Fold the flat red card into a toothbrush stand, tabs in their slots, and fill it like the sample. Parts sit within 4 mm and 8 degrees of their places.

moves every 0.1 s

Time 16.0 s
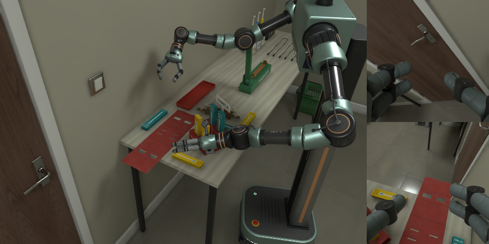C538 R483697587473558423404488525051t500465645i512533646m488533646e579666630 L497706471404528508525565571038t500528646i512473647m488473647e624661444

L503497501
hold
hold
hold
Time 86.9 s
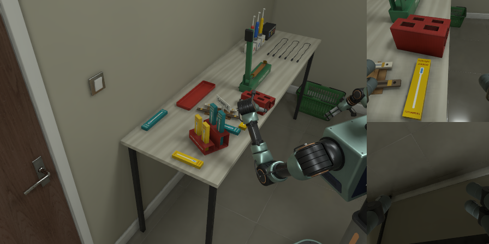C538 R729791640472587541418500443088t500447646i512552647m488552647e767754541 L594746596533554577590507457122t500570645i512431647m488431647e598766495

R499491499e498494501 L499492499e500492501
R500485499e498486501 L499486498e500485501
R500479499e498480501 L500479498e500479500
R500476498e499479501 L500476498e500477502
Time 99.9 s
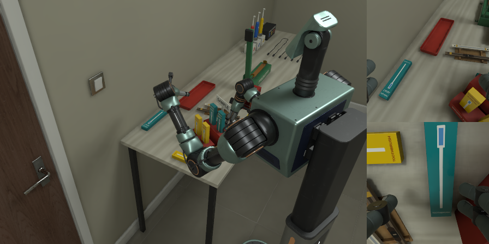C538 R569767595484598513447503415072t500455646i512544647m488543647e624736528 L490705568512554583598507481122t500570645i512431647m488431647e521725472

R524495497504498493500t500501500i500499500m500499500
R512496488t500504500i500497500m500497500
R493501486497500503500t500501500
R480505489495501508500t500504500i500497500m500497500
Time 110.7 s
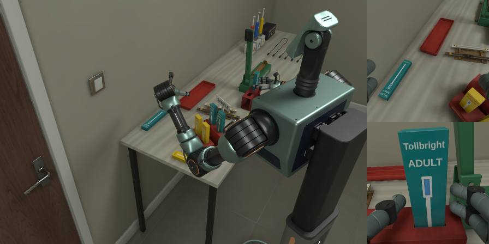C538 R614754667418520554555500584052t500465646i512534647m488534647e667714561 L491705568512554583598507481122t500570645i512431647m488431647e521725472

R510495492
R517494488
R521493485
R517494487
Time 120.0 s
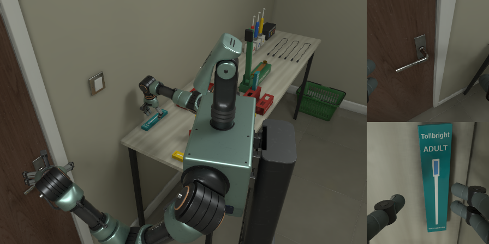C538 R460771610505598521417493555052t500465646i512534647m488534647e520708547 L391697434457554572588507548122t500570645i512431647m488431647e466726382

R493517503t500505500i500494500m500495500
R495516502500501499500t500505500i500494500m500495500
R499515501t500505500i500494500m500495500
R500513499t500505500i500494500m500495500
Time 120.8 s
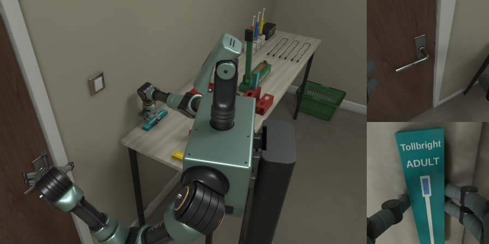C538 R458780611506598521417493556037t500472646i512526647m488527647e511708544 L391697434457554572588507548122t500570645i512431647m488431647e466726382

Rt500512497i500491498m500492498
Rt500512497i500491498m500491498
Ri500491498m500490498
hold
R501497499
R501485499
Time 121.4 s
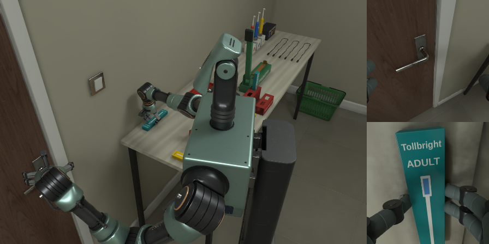C538 R458780611507598521417494556035t500474646i512525647m488526647e511708544 L390697434457554572588507548122t500570645i512431647m488431647e466726382

R502472497500500501500
R504469489499502501500
R505473478498506502500
R501480463497509506500
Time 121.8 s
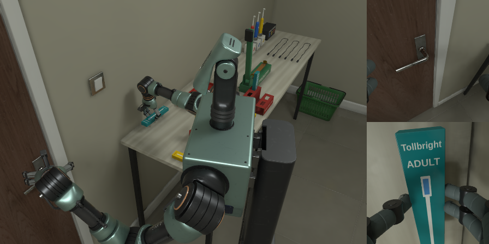C538 R459768605505598519421492560035t500474646i512525647m488526647e519709547 L391697434457554572588507547122t500570645i512431647m488431647e466726382

R496482452497511510500
R488480446498512514500
R481477447498512517500
R475475448498512520500
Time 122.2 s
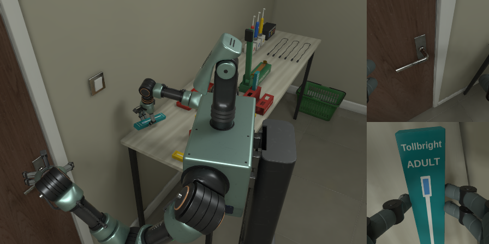C538 R453760583487598517435478573035t500474646i512525647m488526647e535709549 L391697434457554572588507547122t500570645i512431647m488431647e466726382

R473473450497512522500
R472471453496511524500
R472470454494510525500
R473468454492510526500
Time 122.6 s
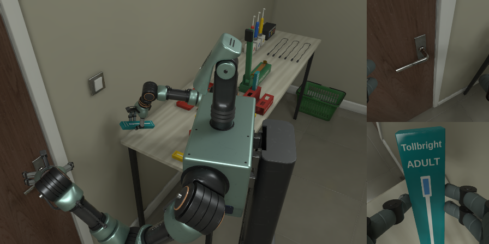C538 R441750566461591516455465582035t500474646i512525647m488526647e543706551 L390697434457554572588507547122t500570645i512431647m488431647e466726382

R474467455491509526500
R475466455489508526500
R476465455487507527500
R479463457485506528500
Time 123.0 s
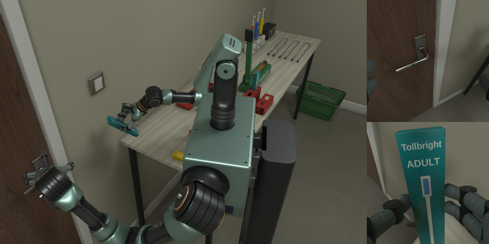C538 R430736547431572510479467592035t500474646i512525647m488526647e548705551 L390697434457554572588507547122t500570645i512431647m488431647e466726382

R482462458483505528500
R486461459481503527500
R489461460480501527500
R493463465480500525500
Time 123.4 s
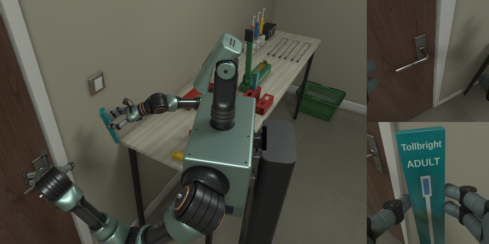C538 R422717527407536498494491599035t500474646i512525647m488526647e552708548 L390697434457554572588507547122t500570645i512431647m488431647e466726382

R496468472482500520500
R499480483489499512500
hold
R501498499500500501500
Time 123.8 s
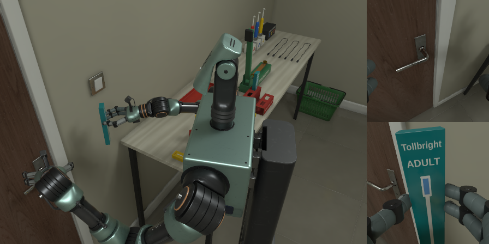C538 R421710521403522493494503600035t500474646i512525647m488526647e554712545 L390697434457554572588507548122t500570645i512431647m488431647e466726382

hold
hold
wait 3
R502500500
hold
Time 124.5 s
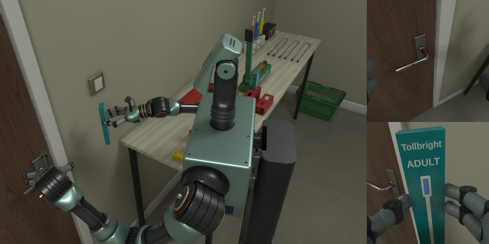C538 R421710521403522494494503600035t500474646i512525647m488526647e554712544 L390697434457554572588507548122t500570645i512431647m488431647e466726382

hold
hold
B498500499
B493498497
R502498499 B485496494
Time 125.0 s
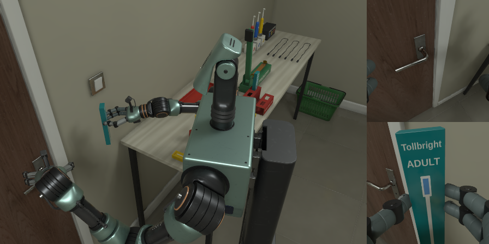C538 R422710522403522494495503600035t500474646i512525647m488526647e555712544 L391698435457554572588507547122t500570645i512431647m488431647e467726382

B477494491
B468492487
B460490483
B453489480
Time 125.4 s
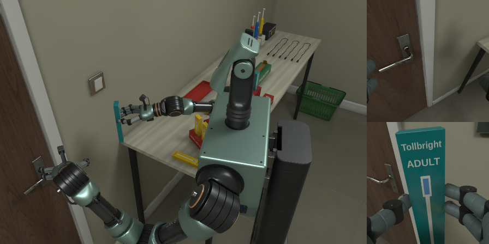C538 R439710526402522498498503600035t500474646i512525647m488526647e573712544 L405697441460554574590507544122t500570645i512431647m488431647e479726385

B448488478
B443487476
B437486474
B434485473
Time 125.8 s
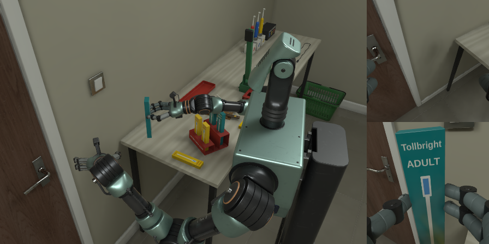C538 R471710534402522504505503600035t500474646i512525647m488526647e606712542 L431697450465554576592507537122t500570645i512431647m488431647e501726390

B432484472
B430484471
B430485471
B429484470
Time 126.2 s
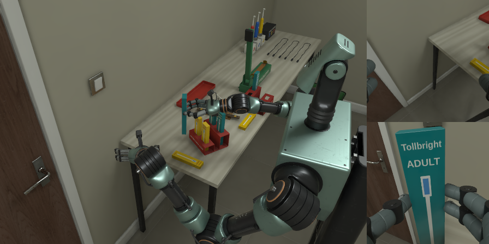C538 R512710539403522513514503599035t500474646i512525647m488526647e647712535 L465697459472554579595507529122t500570645i512431647m488431647e529726393

B434485472
B436485473
B439486475
B445487477
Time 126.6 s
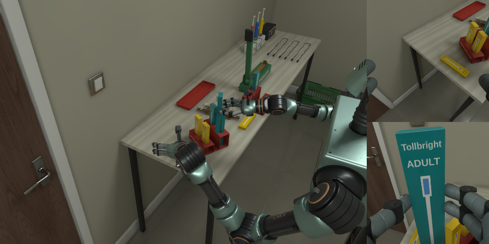C538 R550710541405522521522503598035t500474646i512525647m488526647e684712526 L497697465478554581597507522122t500570645i512431647m488431647e555726394

B451489480
B457490482
B464491485
B472493488
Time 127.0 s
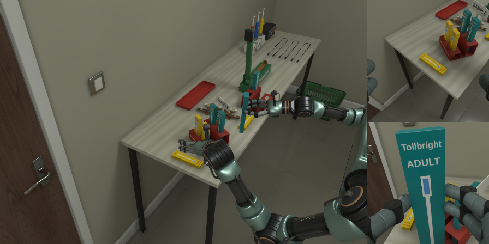C538 R576710540406521526527503596035t500474646i512525647m488526647e708712518 L519697467482554582598507516122t500570645i512431647m488431647e573726393

B481496492
B489498495
B498498497
B507493492
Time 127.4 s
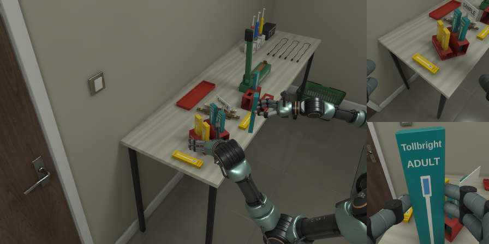C538 R584710539406521528529503596035t500474646i512525647m488526647e716712515 L525697468484554583599507515122t500570645i512431647m488431647e578726393

B516485483
B525475473
B533467465
B539461458
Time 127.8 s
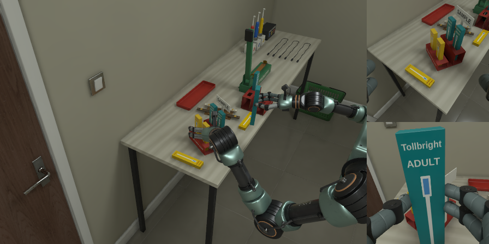C538 R590709557409521534536503593035t500474646i512525647m488526647e721712524 L527697490490554584599507507122t500570645i512431647m488431647e574726413

B542457453
B545453449
B545453449
Rm500490497 B543456452
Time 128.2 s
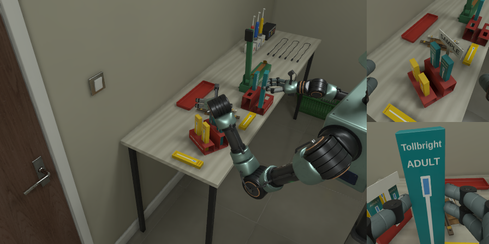C538 R608710594415522547549503587035t500474646i512525647m488526647e733712541 L536697537502554584599507493122t500570645i512431647m488431647e572726452

B538462458
B533467464
B526474470
B517483480
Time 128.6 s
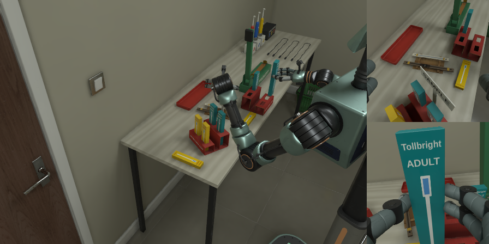C538 R626710619420522556558503581035t500474646i512525647m488526646e744712553 L548697571511555583598507482122t500570645i512431647m488431647e573726481

B508493491
hold
hold
hold
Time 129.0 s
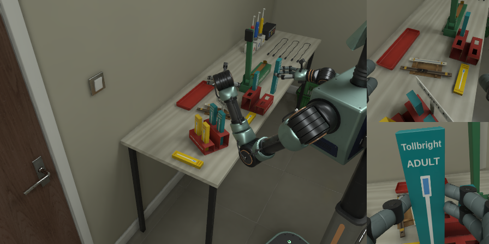C538 R628710621421521558559503580035t500474646i512525647m488526646e745712554 L549697574513554583598507480122t500570645i512431647m488431647e573726485

hold
hold
hold
hold
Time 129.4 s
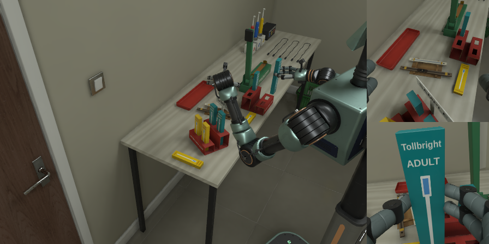C538 R629710622421522558560503580035t500474646i512525647m488526646e745712554 L549697575513554583598507480122t500570645i512431647m488431647e574726486

hold
hold
hold
R491500513500501503500
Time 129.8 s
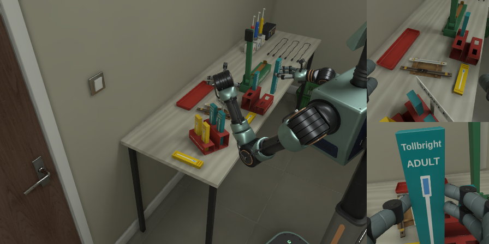C538 R628710622421522558560503580035t500474646i512525647m488526646e745712554 L549697574513554583598507480122t500570645i512431647m488431647e574726486

R481502527499502505500
R470504535499501506500
R463507537500500504500
R462512537500499502500
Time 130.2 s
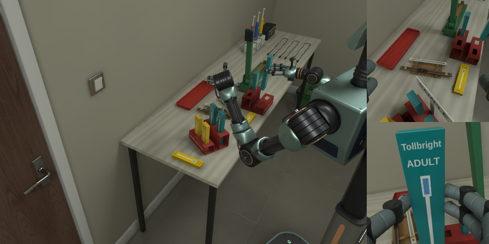C538 R617712636421516559560509579035t500474646i512525647m488526646e719730552 L549697575513554583598507480122t500570645i512431647m488431647e574726486

R465519536501498499500
R474525532501499496500
R485528526502501493500
R495521516501501494500
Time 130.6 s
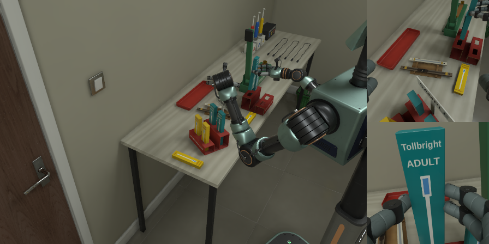C538 R605722650421519558559505580035t500474646i512525647m488526646e699732556 L549697575513554583598507480122t500570645i512431647m488431647e574726486

hold
R502500500
hold
hold
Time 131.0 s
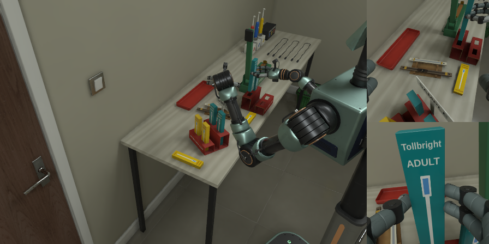C538 R605725652421521558560503580035t500474646i512525647m488526646e698732556 L549697574513554583598507480122t500570645i512431647m488431647e574726486

R500499499i500493499
hold
R500499500
hold
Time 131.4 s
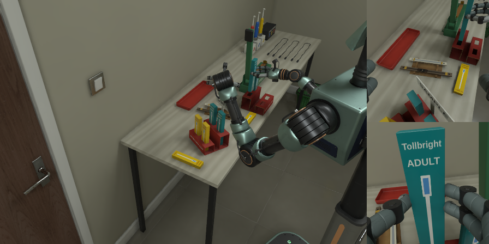C538 R605725652421521558560503580035t500474646i512525647m488526646e698732556 L549697574513554583598507480122t500570645i512431647m488431647e574726486

hold
R500504499501500500500
R500510498
R500514498501501501500
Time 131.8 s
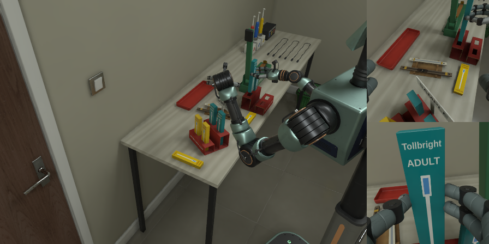C538 R605727652421521558560503580035t500474646i512525647m488526646e697732556 L549697574513554583598507480122t500570645i512431647m488431647e574726486

R500513498502501501500
R500507498
hold
R501499499
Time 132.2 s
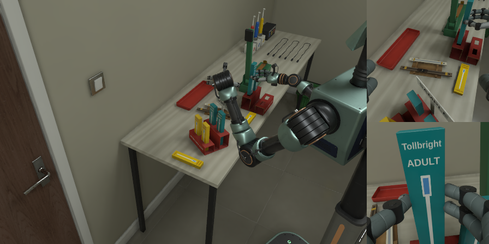C538 R605731652422519559560502580035t500474646i512525647m488526646e697733554 L549697574513554583598507480122t500570645i512431647m488431647e574726486

hold
hold
R500501499499499500500
R500503498
R500504498
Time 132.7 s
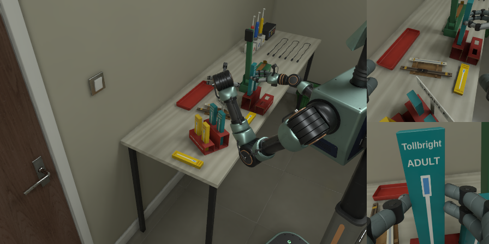C538 R605732652421520558560503580035t500474646i512525647m488526646e697733554 L549697574513554583598507480122t500570645i512431647m488431647e574726486

R500504498
R500503499
R500503499
hold
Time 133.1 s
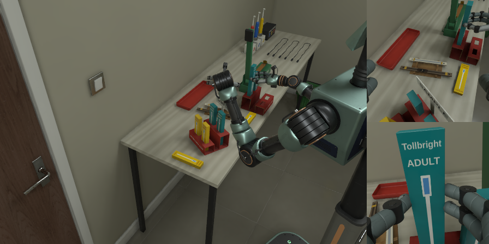C538 R605734652421520558560503580035t500474646i512525647m488526646e697733554 L549697574513554583598507480122t500570645i512431647m488431647e574726486

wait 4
R501498498
hold
hold
hold
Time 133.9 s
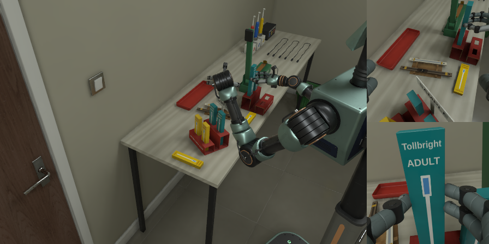C538 R605734652421520558560503580035t500474646i512525647m488526646e697733554 L549697574513554583598507480122t500570645i512431647m488431647e574726486

R500510499
R500522499
R501528499
R501528499
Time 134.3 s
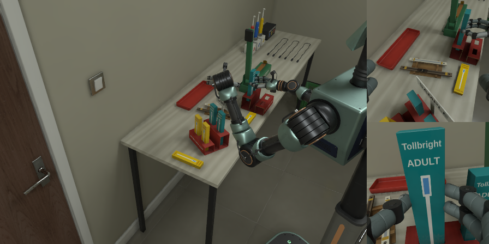C538 R605744652421520558560503580035t500474646i512525647m488526646e696734552 L549697574513554583598507480122t500570645i512431647m488431647e574726486

R500527498
R500524498
R500517499
R500509499
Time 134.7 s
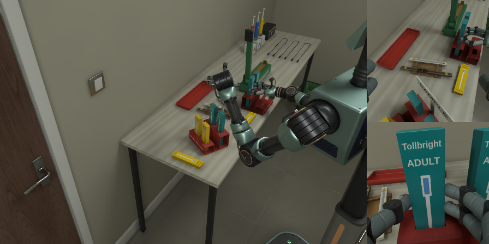C538 R605753652421520558560503580035t500474646i512525647m488526646e694735551 L549697574513554583598507480122t500570645i512431647m488431647e574726486

R500503499
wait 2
Rt500508498i500494499m500493498
Rt500503499i500498499m500497499
Rt500499500i500501500m500501500
Rt500498500i500502500m500502500
Rt500497500i500503500m500503500
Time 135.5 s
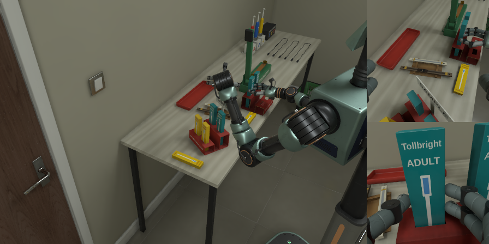C538 R605754652421520558560503580039t500471646i512527647m488528647e694735551 L549697574513554583598507480122t500570645i512431647m488431647e574726486

Rt500496500i500504500m500504500
Rt500493500i500508500m500507500
Rt500495500i500506500m500505500
Ri500504499
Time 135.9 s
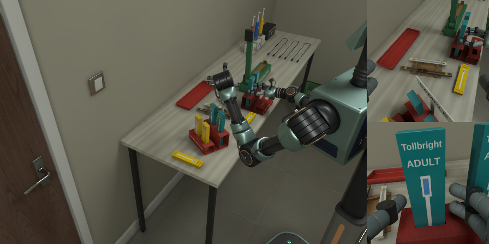C538 R605754652421520558560503580051t500466646i512533647m488533647e694735551 L549697574513554583598507480122t500570645i512431647m488431647e574726486

hold
R502499498
R507497494
R513495489
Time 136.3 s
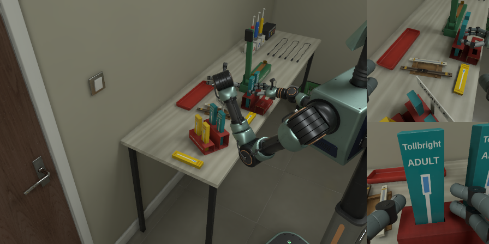C538 R606753651421520558560503580052t500465646i512534646m488534647e695735550 L549697574513554583598507480122t500570645i512431647m488431647e574726486

R518495485
R520494485
R513495490
hold
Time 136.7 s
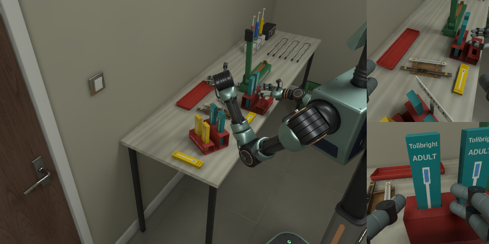C538 R613751646421520558560503580052t500465646i512534646m488534647e704736546 L549697574513554583598507480122t500570645i512431647m488431647e574726486

hold
hold
hold
hold
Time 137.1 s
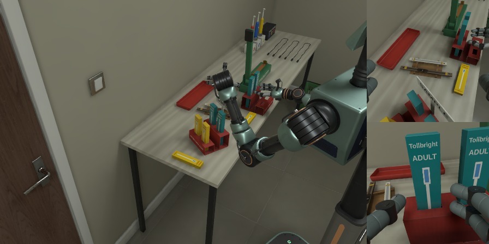C538 R612752646421520558560503580052t500465646i512534646m488534647e704736546 L549697574513554583598507480122t500570645i512431647m488431647e574726486

hold
R502501487490498502500t500494500i500506500m500506500 L490508491496504510500t500493500i500507500m500507500
R502503475480497505500 L478519482491508520500t500488500i500512500m500512500
R498503467471497507500 L470528475487511525500t500489500i500512500m500512500
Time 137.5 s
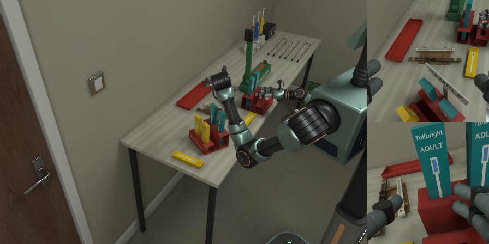C538 R613753639418527551557521579061t500461646i512538646m488538647e707736545 L543703570508563577593523471105t500562645i512440647m488440647e571726484

R491500465466497507500 L466534471485513527500t500492500i500511500m500511500
R485498466463498504500 L466538471484515527500t500495500i500512500m500512500
R481497469462499501500t500499500 L469541473483517525500t500495500i500512500m500512500
R480498473462503497500 L470544474482518523500t500494500i500512500m500512500
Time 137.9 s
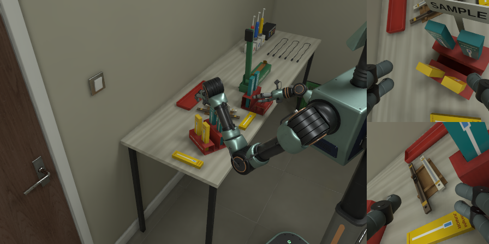C538 R606753625416546530554562557063t500459646i512540646m488539647e705736545 L529720558496581559569545443084t500554645i512453647m488453647e565727476

R481501479463506494500 L472545474482519522500t500493500i500505500m500505500
R486505488465510490500 L474544473482522521500t500492500i500505500m500505500
R491510494466513485500 L476546472480525520500t500491500i500503500m500503500
R496513499470516482500 L479543474481526518500t500501500i500502500m500502500
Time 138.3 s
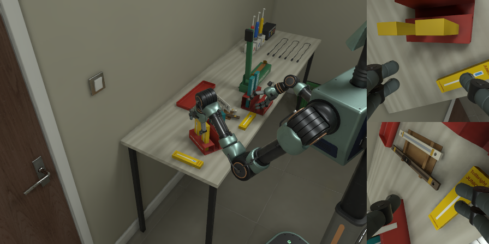C538 R601757621430570514572569512064t500459646i512540646m488539647e691735550 L517740546487592538532540414070t500545646i512459647m488459647e564729470

R498515501472518480500 L481543475481528516500t500493500i500509499m500509499
R500515502475519479500 L485539478482530514500t500496500i500501500m500501500
R501514503476520478500 L489538479482532512500t500491499i500506499m500506499
R500510502478520477500 L494533484484531509500t500498500i500497500m500497500
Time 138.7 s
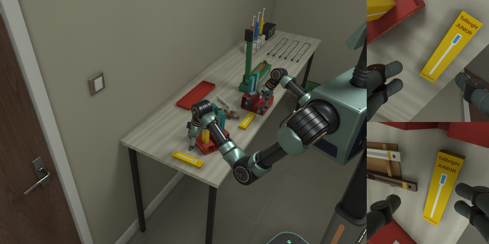C538 R601764622458591500586540468064t500459646i512540646m488540647e675729557 L511758536482596520484517403060t500540645i512463646m488463646e566731466

R498507501479520475500 L498529487486530507500
R494506496483515476500 L502523490489527504500
R490506492487509479500 L503519493491523503500
R492504492493504487500 L503511496494514502500
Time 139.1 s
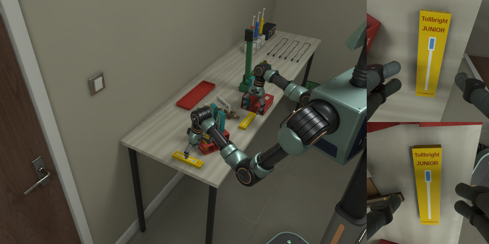C538 R599767620485598485585505447064t500459646i512540646m488540647e657715566 L511767533482598512452502412063t500541646i512461646m488461646e569732466

R498500496498501495500 L502503498
L502499499500501500500
R502499499 L502498499
hold
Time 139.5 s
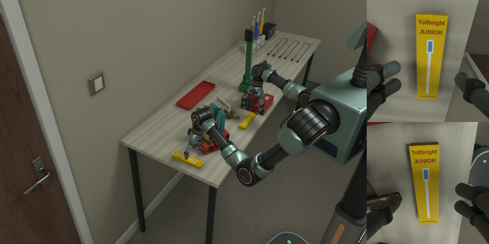C538 R599768619489598483584500446064t500459646i512540646m488540647e655712567 L511768533482598511448500415063t500541646i512460646m488460646e569733466

hold
hold
L501499500
R501499500
